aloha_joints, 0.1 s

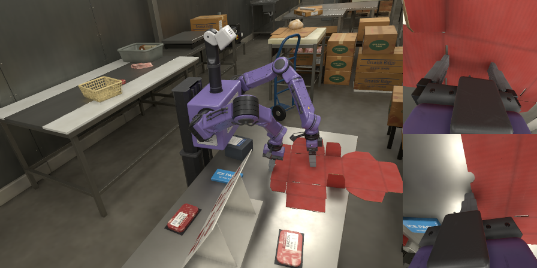R joints 128 22 42 125 -49 -57 -4, 340 -97 14, -12 -1 -99, 99 7 -12, 0. L joints 119 4 42 89 -42 -57 82, 523 28 17, 11 1 -99, 7 -100 0, 94. Torso joints 675. Base. Camera 571 -1236 883, -40 77 -49, 91 40 -12
[2.082, 0.067, 0.727, 1.547, -0.740, -0.999, 1.423, 1.00, 2.231, 0.387, 0.727, 2.188, -0.855, -0.996, -0.068, 0.00, 0.675, 0.000, 0.000, 0.000]

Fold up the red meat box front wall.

[2.056, 0.060, 0.720, 1.534, -0.749, -0.988, 1.414, 1.00, 2.300, 0.396, 0.727, 2.227, -0.900, -0.967, -0.025, 0.00, 0.675, 0.000, 0.000, 0.000]
